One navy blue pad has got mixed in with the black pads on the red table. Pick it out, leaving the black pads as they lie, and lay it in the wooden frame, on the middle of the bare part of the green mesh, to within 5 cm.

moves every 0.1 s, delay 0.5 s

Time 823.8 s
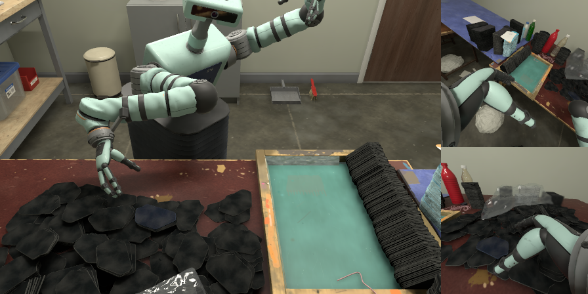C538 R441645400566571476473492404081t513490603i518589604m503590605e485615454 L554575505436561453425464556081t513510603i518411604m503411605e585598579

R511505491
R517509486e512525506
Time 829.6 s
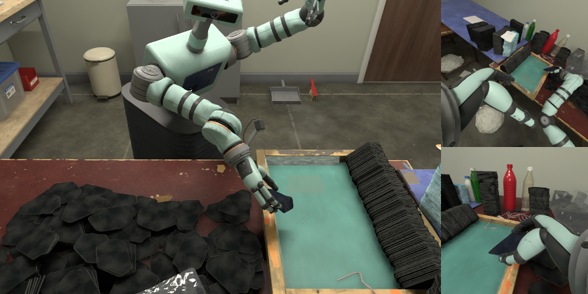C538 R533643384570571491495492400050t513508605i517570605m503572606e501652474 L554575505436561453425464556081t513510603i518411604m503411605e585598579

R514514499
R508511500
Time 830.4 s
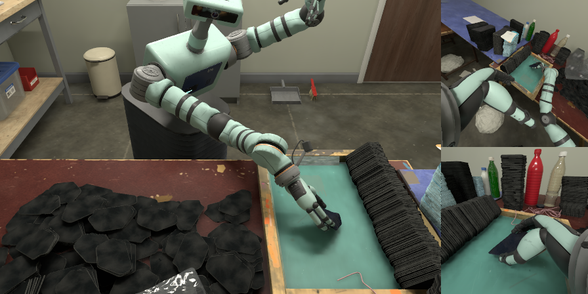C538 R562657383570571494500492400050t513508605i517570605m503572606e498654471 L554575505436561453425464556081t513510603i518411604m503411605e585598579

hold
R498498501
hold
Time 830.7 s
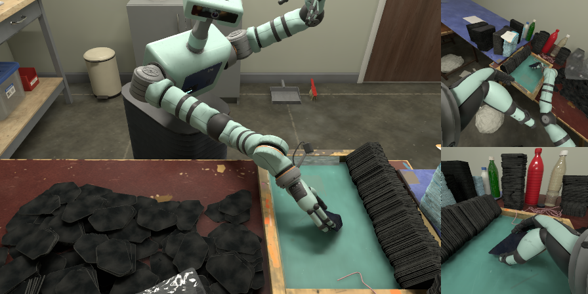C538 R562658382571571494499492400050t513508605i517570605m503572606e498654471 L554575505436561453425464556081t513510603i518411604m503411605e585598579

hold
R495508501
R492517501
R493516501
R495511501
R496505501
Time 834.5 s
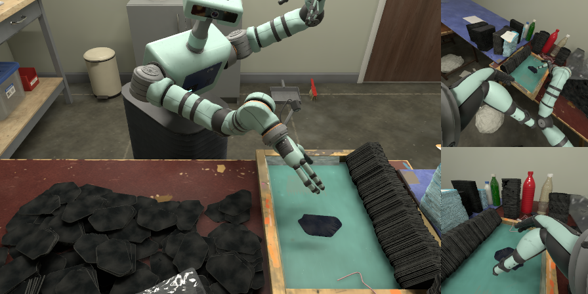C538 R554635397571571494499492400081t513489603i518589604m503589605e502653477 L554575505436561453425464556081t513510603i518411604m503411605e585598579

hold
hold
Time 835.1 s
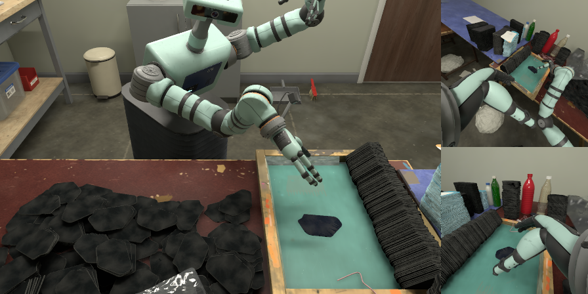C538 R553633399570571494499492400081t513489603i518589604m503589605e501653476 L554575505436561453425464556081t513510603i518411604m503411605e585598579

hold
hold
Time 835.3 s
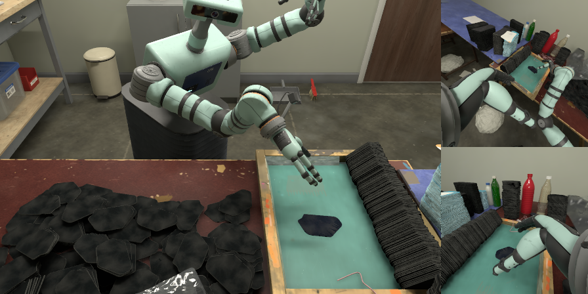C538 R553633399570571494500492400081t513489603i518589604m503589605e501653476 L554575505436561453425464556081t513510603i518411604m503411605e585598579

hold
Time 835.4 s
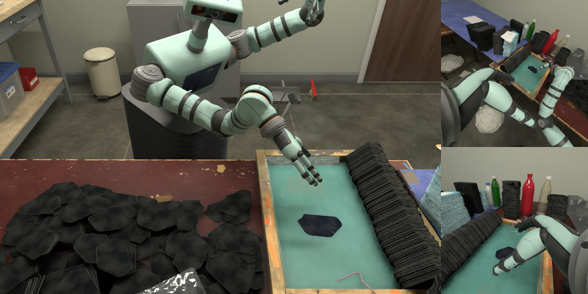C538 R553633399570571494500492400081t513489603i518589604m503589605e501653476 L554575505436561453425464556081t513510603i518411604m503411605e585598579

hold
hold
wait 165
done
